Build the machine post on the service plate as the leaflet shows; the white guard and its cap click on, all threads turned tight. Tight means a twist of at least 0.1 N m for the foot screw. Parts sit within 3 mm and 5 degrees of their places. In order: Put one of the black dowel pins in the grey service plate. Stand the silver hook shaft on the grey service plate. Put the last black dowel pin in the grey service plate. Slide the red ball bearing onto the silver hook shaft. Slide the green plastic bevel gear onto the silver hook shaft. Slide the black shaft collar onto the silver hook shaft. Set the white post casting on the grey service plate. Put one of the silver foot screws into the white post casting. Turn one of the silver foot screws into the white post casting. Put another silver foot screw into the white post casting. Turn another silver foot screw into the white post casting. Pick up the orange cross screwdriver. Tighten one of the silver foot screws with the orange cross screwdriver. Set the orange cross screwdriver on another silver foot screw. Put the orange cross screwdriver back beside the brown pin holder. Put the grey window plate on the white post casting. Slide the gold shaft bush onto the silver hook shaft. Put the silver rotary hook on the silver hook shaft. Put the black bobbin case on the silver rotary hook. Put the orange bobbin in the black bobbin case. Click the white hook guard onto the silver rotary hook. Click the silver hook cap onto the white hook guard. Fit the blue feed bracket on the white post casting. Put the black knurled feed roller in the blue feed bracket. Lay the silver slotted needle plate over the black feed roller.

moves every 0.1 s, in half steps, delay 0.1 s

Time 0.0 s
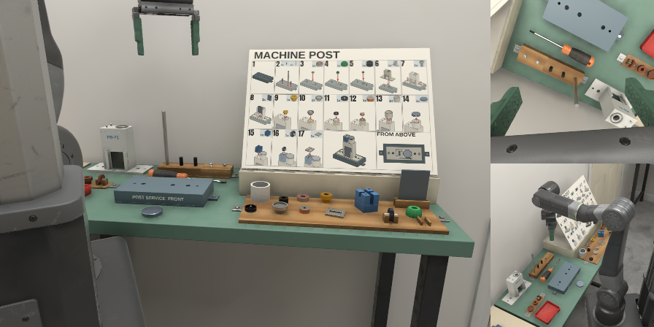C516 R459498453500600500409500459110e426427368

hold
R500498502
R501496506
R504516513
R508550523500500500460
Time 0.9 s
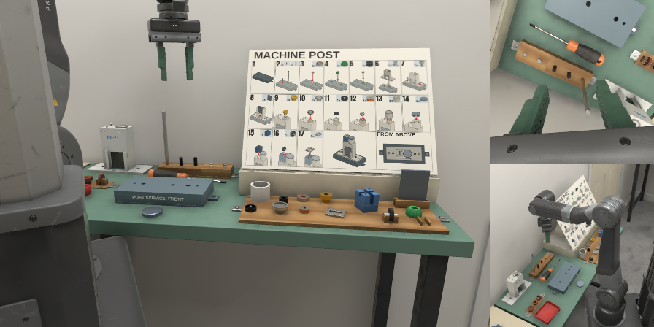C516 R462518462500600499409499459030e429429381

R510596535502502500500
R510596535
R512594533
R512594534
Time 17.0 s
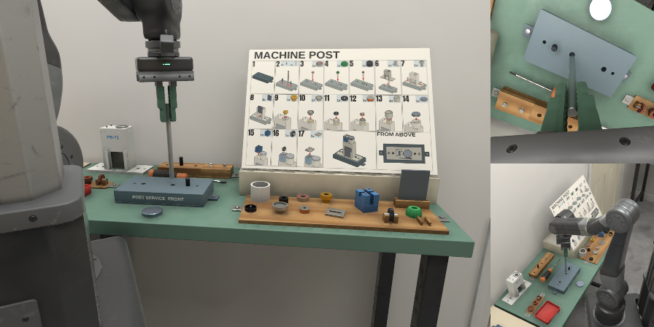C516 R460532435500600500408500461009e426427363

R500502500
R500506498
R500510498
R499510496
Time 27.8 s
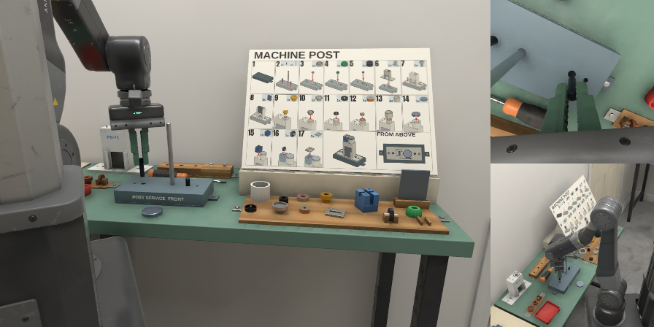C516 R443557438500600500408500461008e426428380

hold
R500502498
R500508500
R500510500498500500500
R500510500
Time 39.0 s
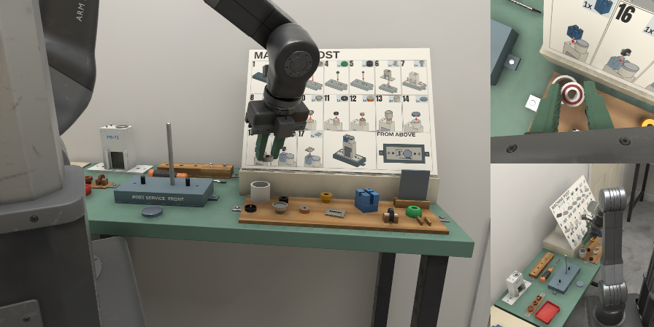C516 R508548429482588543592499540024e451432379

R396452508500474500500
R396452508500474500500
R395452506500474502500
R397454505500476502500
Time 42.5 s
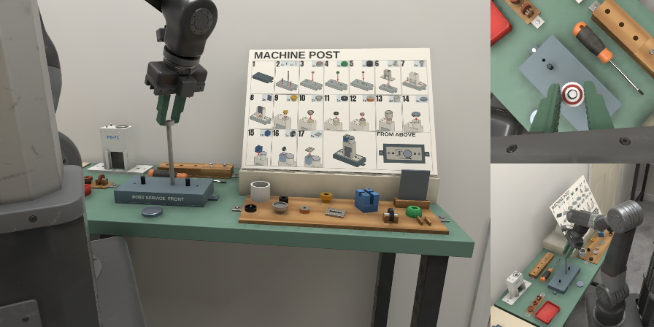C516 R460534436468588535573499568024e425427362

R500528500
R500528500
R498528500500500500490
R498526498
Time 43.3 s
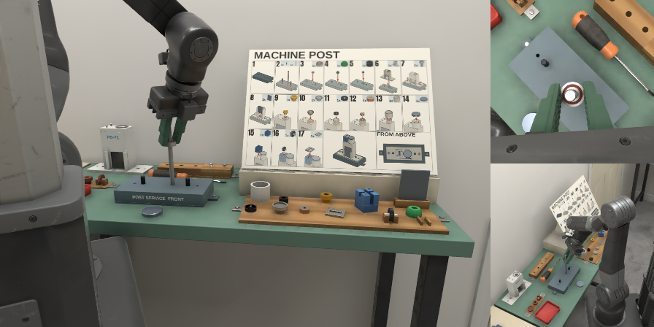C516 R460546436468588535573500568023e431428370

R498526498
R500528500
R500528500
R500528500
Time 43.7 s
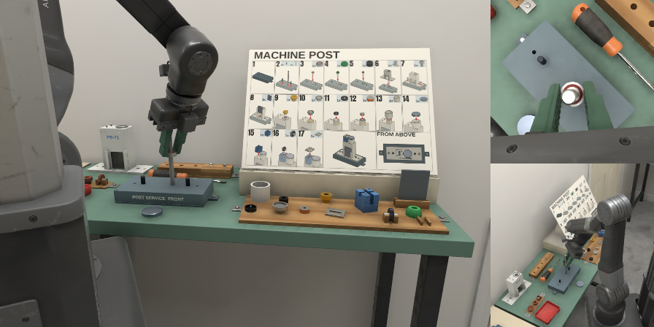C516 R460552436468588535573500568023e434428375

R498526500
R498526500
R498528498
R500528498
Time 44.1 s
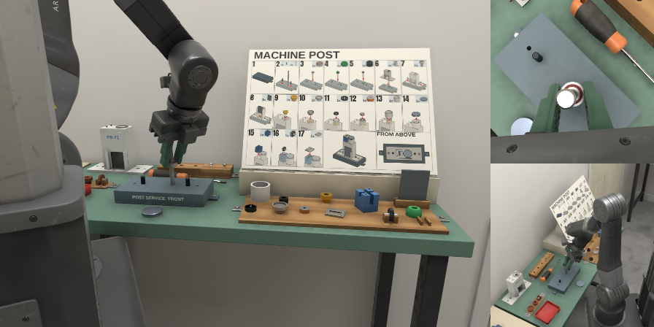C516 R460558436468588535573500568023e438429381

R498526498
R498526500
R498528500
R500526500
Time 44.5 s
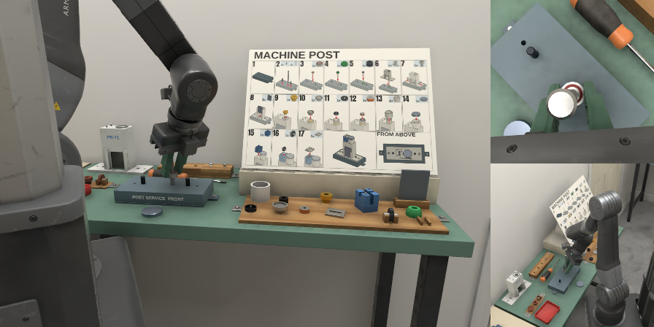C516 R460564436468588535573500568023e442431386

R500522498
R498516498
R498508500
hold
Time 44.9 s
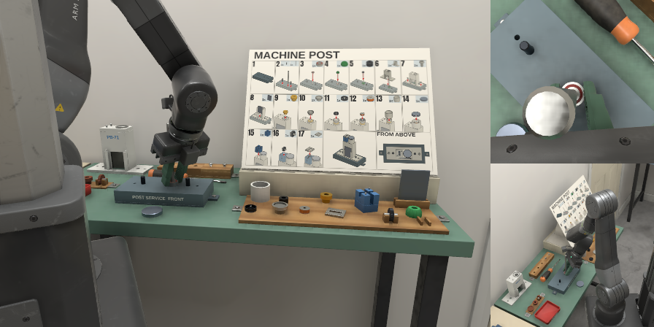C516 R460567436468588535573500568023e444432389

hold
hold
R498500500
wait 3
R500500498500500500511
hold
R498500500
hold
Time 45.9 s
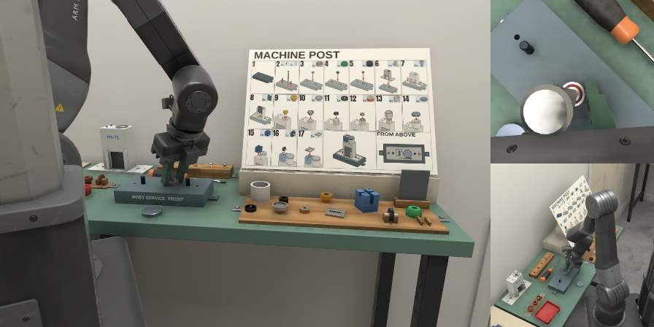C516 R460567436468588535573500568034e444432389

hold
hold
R500480498
R500458498
R498430498
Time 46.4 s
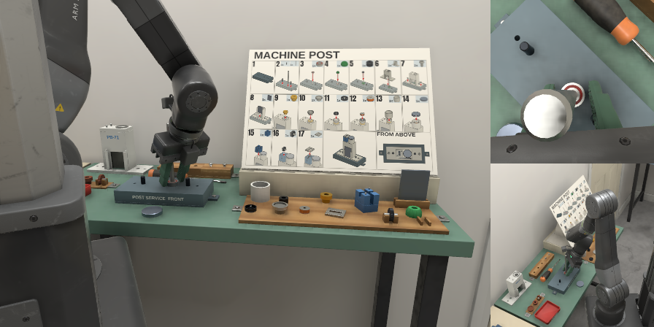C516 R460565436468588535573500568034e441431385

R498412500
R498396500
R502392500
R515394495500502500500
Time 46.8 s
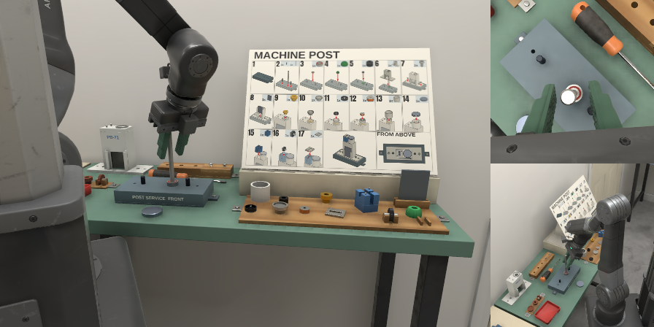C516 R460545436468588535573499568034e429427368

R535406492500506500505
R566446485500506500500
R594488478500506500500
R608514478498508500500
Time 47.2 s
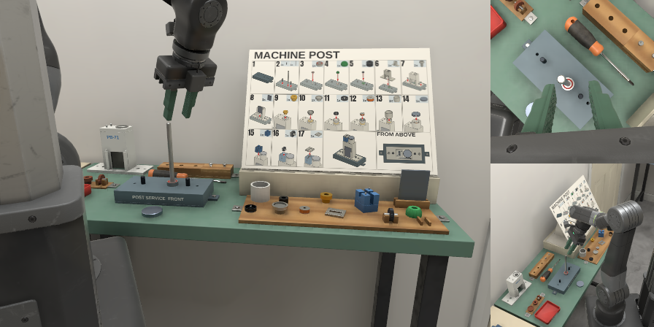C516 R470530434470588536576499565034e428427365

R608520478500508500500
R607524476500508500500
R609524473500510500500
R609524475500510498500
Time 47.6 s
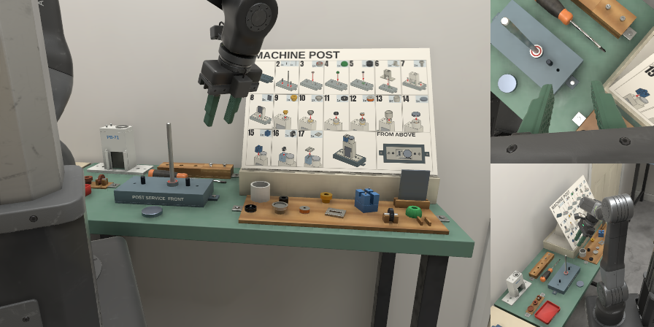C516 R493534428471588538580500561039e443429375

R607522476500510498500
R605522476500510500500
R607522476500510500500
R607522476498510498500
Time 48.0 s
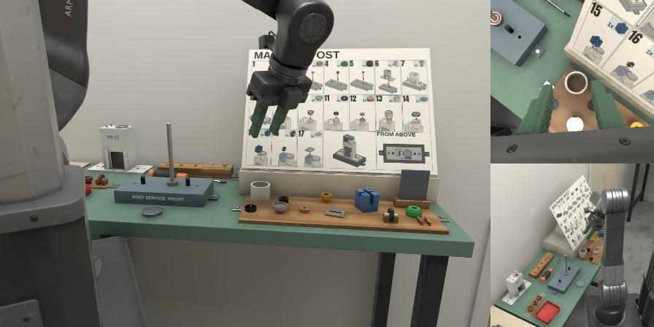C516 R517538423474588540584500555039e460434379

R605520476498510498500
R605520476500510498500
R605522476500510498500
R605522476500508498500
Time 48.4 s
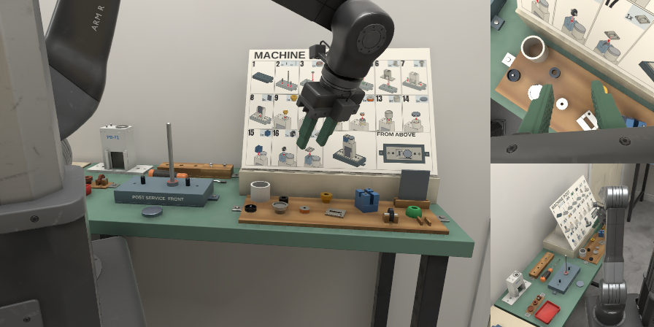C516 R540543418477588541587500549039e477442381

R605520476500508500500
R607520476500508500500
R605522476500508498500
R604524476500508498500
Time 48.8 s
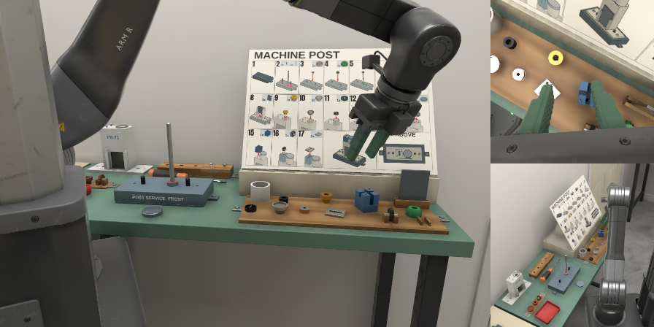C516 R564548412479588542590501544039e495454381

R598530477500508498500
R574548483
R545564490502504500500
R520558499
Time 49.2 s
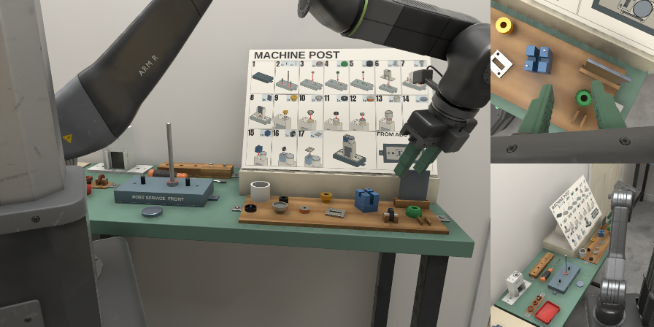C516 R582557408481588543592500540039e508468380

R504542501
R496520501
R496506501
hold
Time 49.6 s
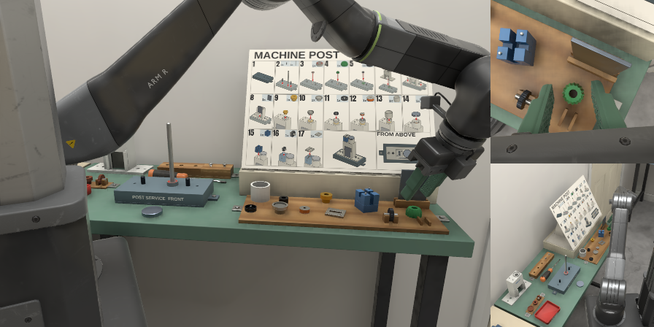C516 R584564407481588544592500539039e510471380

hold
hold
hold
R496498503
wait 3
R498510500
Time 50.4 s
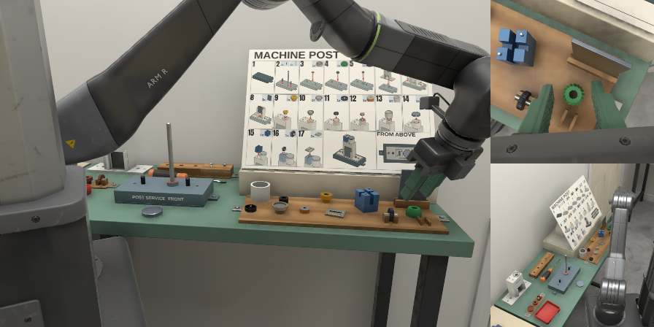C516 R584564408482588544592500539039e510470380

R498524500
R498534500
R498532500
R496524501
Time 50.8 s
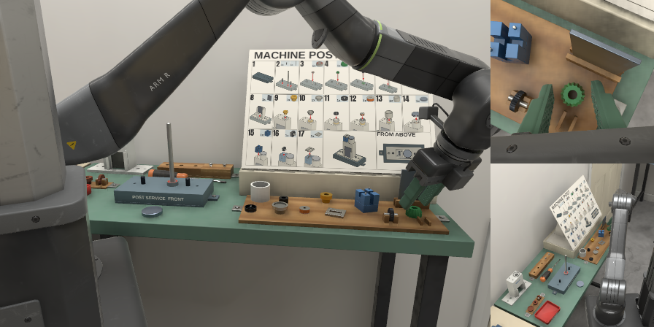C516 R584571408482588544592500539039e512473380

R496516501
hold
R498502502
R498498502500500498480
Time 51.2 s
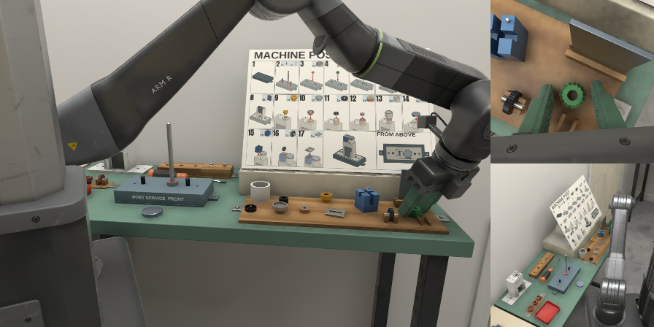C516 R584573408482588544592500539039e513474380

hold
hold
hold
hold
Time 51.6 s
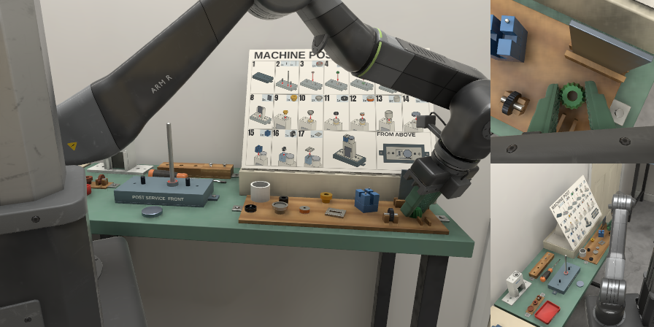C516 R584573408482588544592499539026e513474381

hold
hold
R498498500500500500490
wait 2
R496482501
R494462501
R482438503
R465428508500498500500
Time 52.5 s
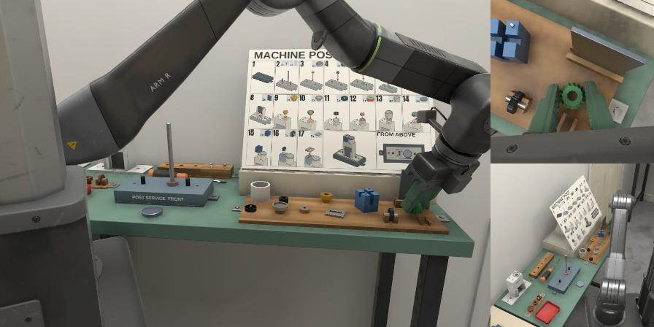C516 R583568408482588544592500539026e510470380

R431436514
R406454518498496500500
R392464520498496500500
R390468523500494502500
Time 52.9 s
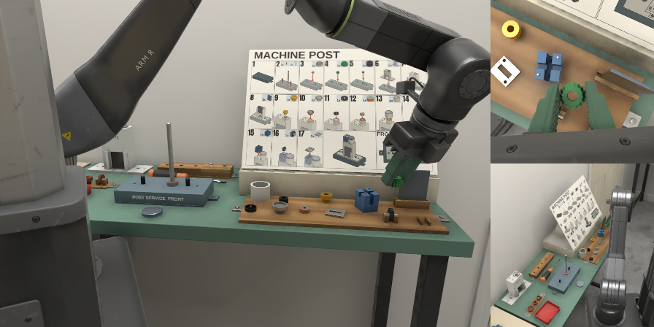C516 R568556411482589543591499540026e495455381

R390470521
R390470521500494500500
R388468521500494500500
R388470523500494500500
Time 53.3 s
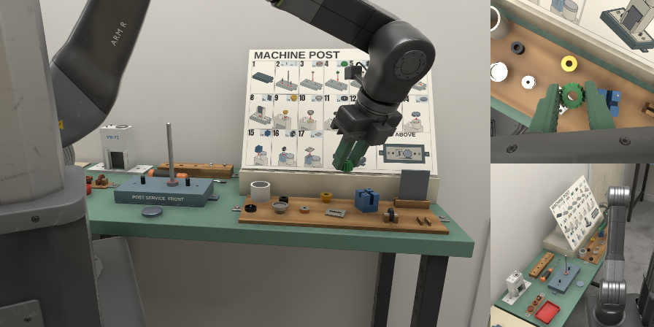C516 R545550415480588542590499544026e478442381

R390470523500494500500
R390470521500494502500
R390470521500494502500
R390470521500494500500
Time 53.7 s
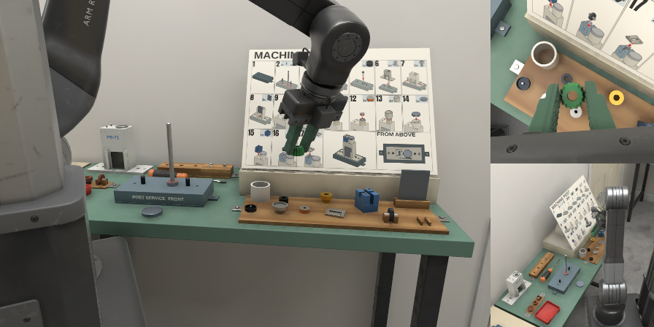C516 R521543420478588542588499547026e459434378

R390470521500494500500
R390470521
R390470521500496502500
R390470521500494500500
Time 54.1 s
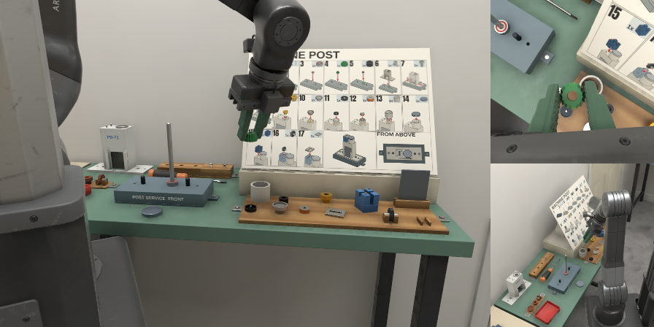C516 R498537425477588541586499550026e439428372

R390470521500494500500
R392470520
R400472519500496502500
R412476517
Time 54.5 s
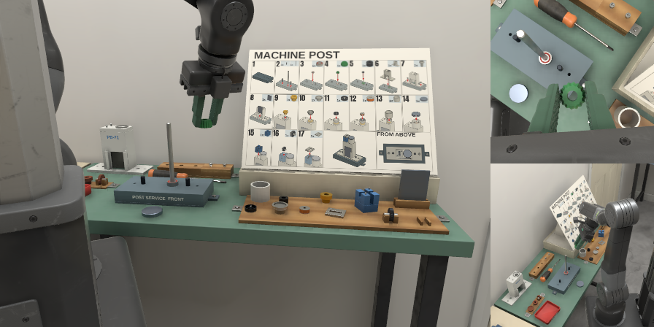C516 R475531429476589540585499553026e423427361

R435488513
R459498509
R481502505
hold
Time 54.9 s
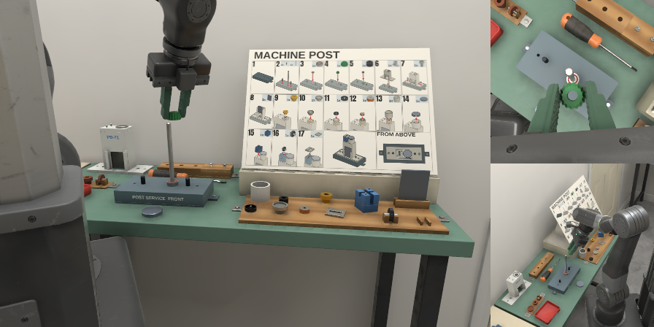C516 R463529432475588539584500554026e419428355

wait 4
R500500500
hold
R500500500
R500500500
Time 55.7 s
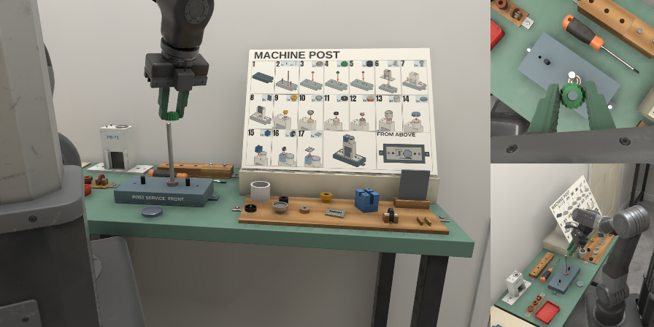C516 R463529432475588540584500554026e419428355

hold
R498500502
R492502512
R485506521
R484508523
R487508518
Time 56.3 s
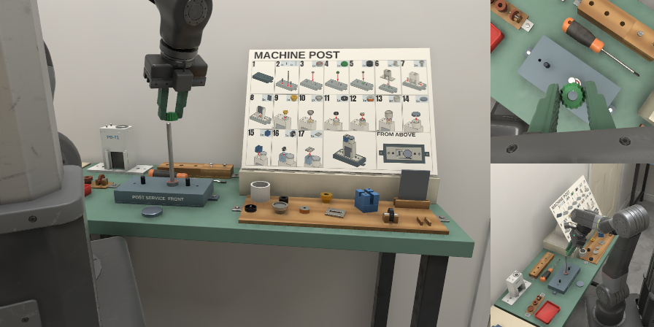C516 R461530435475588539584500554026e421427356

R492508512
R495508505
R498508500
R500508500
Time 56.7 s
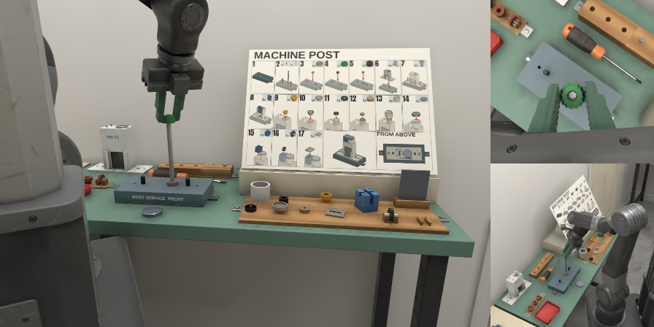C516 R460532437475588539584500554026e422427357

hold
hold
hold
R498510498
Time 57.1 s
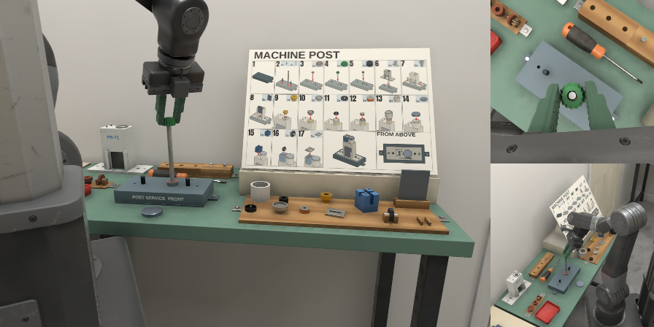C516 R460533437475588539584500554026e422427358

R498522498
R500526500
R500526500
R498526500
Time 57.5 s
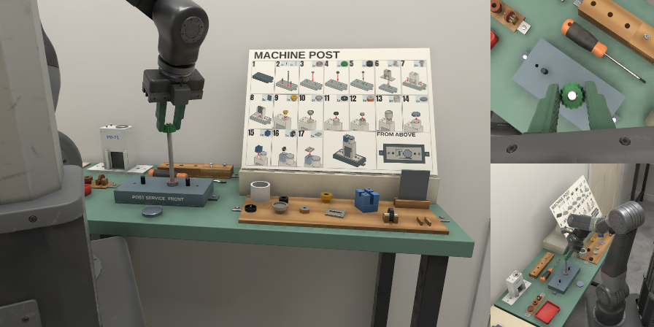C516 R460538437475588540584500554026e424427361

R498526500
R500526500
R500526500
R498524500
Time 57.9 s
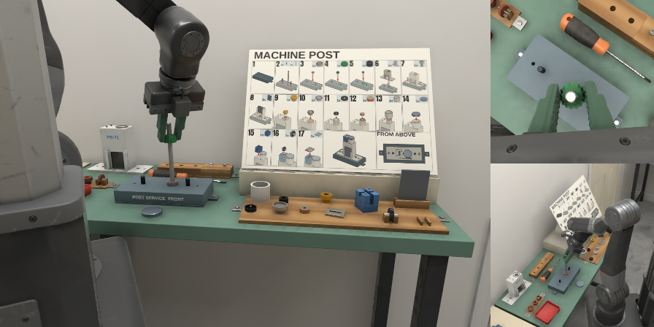C516 R460544437475588540584500554026e427427365

R498526498
R500526500
R498526500
R498526500
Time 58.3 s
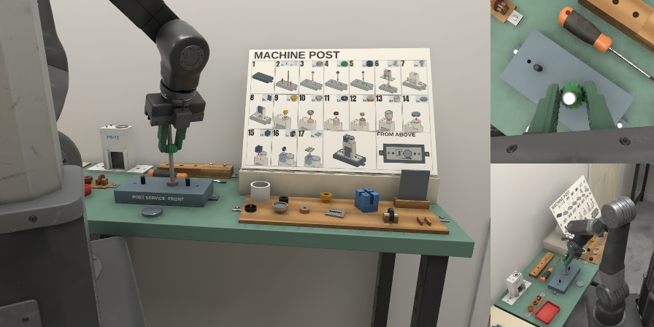C516 R460549437475588540584500554026e430427370

R498524498
R500524500
R500526500
R500526498
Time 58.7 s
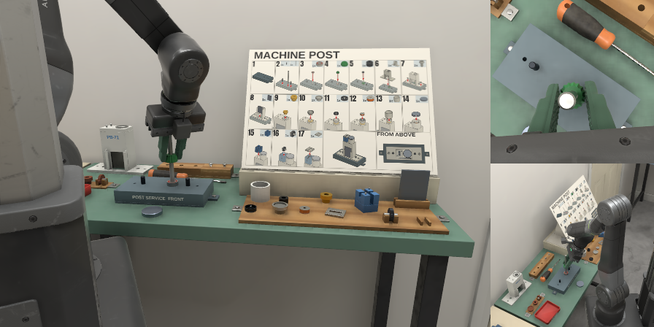C516 R460555437475588540584500554026e433428375

R498526498
R498526500
R498526500
R500524500
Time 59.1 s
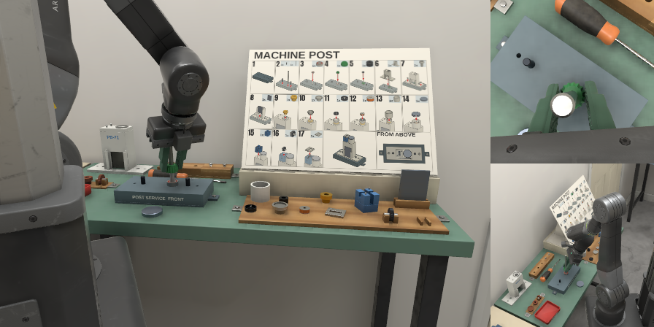C516 R460561437475588539584500554026e437429380

R500522498
R498520498
R498516500
hold
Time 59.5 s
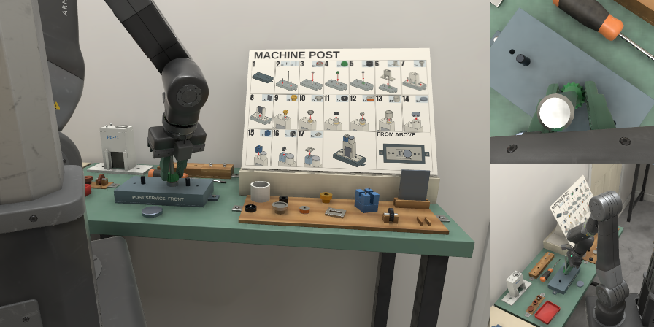C516 R460565437475588539584500554026e440430385

hold
hold
R500502498500498500511
hold
R498502500500500500500
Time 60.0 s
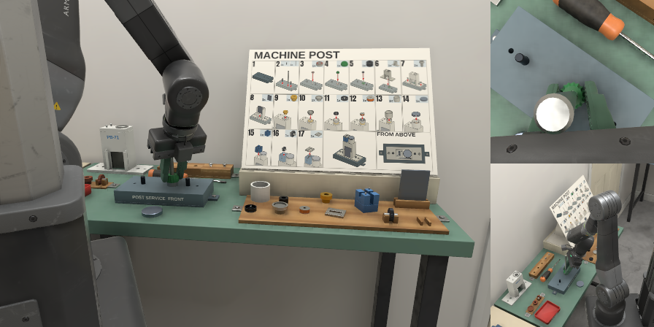C516 R460565437474588540584500555026e441430385

R498502500
hold
hold
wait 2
R498480498
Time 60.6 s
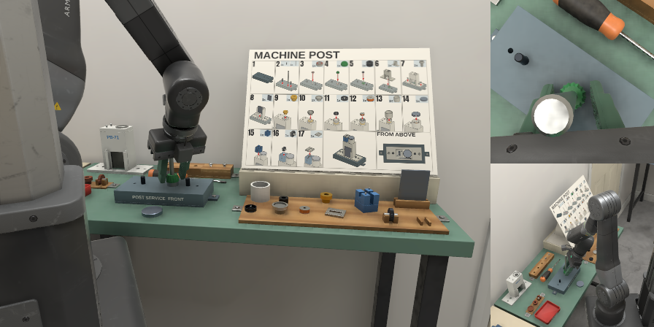C516 R460565437475588540584500554037e441431385

R498456500
R498430500
R498412500
R498396498
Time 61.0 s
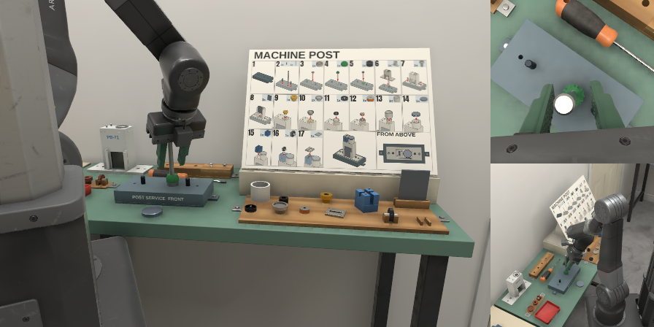C516 R460552437475588540584500554037e432428372

R500390498
R508390499
R522404496500500500493
R551454489
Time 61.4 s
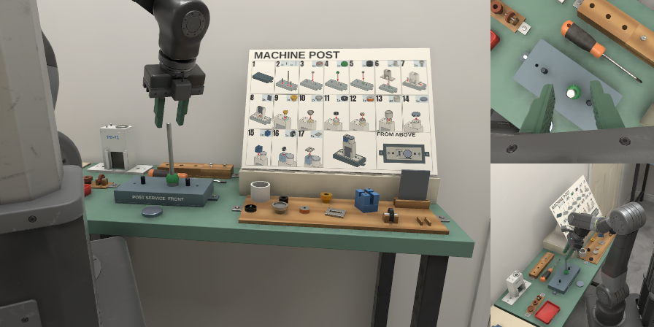C516 R462529436475588540584499554037e421427357

R581510484
R596548482
R596560480
R592562480
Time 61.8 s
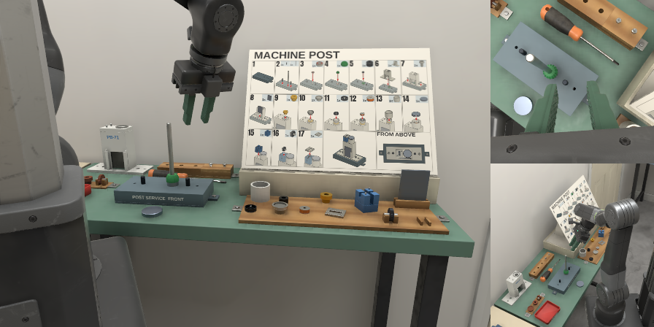C516 R480536432474588540584500555030e432428369

R592562480
R592560480
R590560481
R590560481
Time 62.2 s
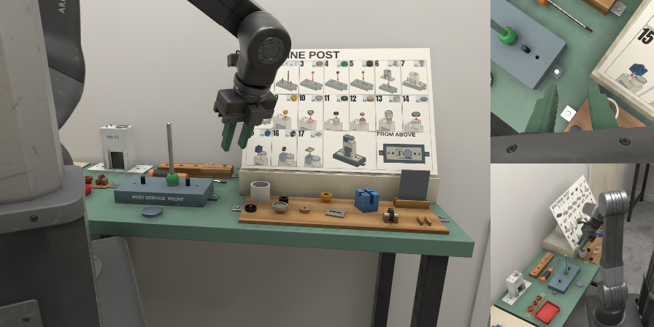C516 R500549428474588540584500555030e452432380

R588560481
R582556482
R570550484
R547542488
